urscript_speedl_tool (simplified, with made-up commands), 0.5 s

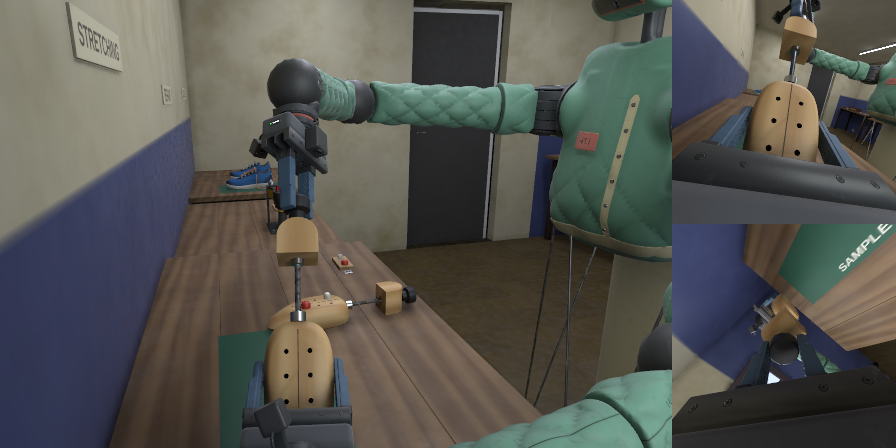R -56 143 629, 4 78 -62, 45 54 71, 36. L -49 319 493, -6 -22 97, 100 1 6, 85. Base. Camera 460, 0 26 97, 100 1 0

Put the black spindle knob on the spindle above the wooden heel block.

right: speedl(in_tool([0.000, 0.001, 0.006, 0.00, 0.00, 0.40]), a=5)
right: rq_move(255)
left: speedl(in_tool([0.000, 0.000, -0.001, 0.00, 0.00, 0.00]), a=5)
left: rq_move(81)
set_base([0.000, 0.000, 0.000])
